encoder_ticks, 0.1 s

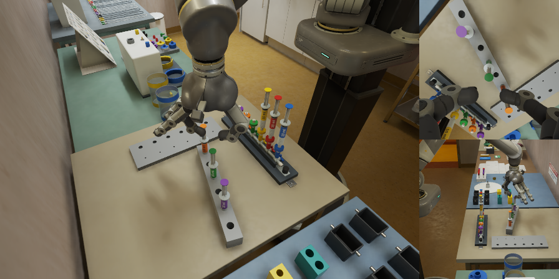R joints -43 38 -25 93 1 64 31, 592 240 199, -1 -2 -100, 80 -60 0, 30, tips 0 -28 158, 30 125 157, 0 26 160, -30 124 157. Torso joints 872. Base. Camera 727 634 599, -22 -68 -70, -94 34 -4
1559,2480,1761,3107,2056,2771,2401,30,0,-28,158,30,125,157,0,26,160,-30,124,157,872,0,0,2048

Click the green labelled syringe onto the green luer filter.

1565,2501,1768,3117,2089,2723,2403,31,0,-28,158,30,124,157,0,26,160,-30,124,157,872,0,0,2048
